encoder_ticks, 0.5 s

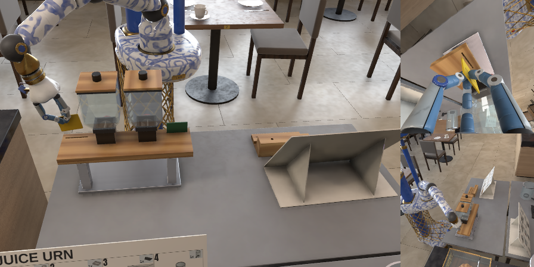R joints 56 58 2 54 13 79 -162, 440 -432 228, 10 30 -95, -25 93 27, 0, tips 0 -6 146, 9 5 147, -6 3 146. Torso joints 588. Base. Camera 1429 -423 891, -71 34 -62, 40 91 3
2685,2710,2075,2662,2196,2947,207,0,0,-6,146,9,5,147,-6,3,146,588,0,0,2048

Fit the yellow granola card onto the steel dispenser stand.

2674,2698,2066,2706,2206,2910,204,9,0,9,137,-13,-8,132,13,-7,132,588,0,0,2048
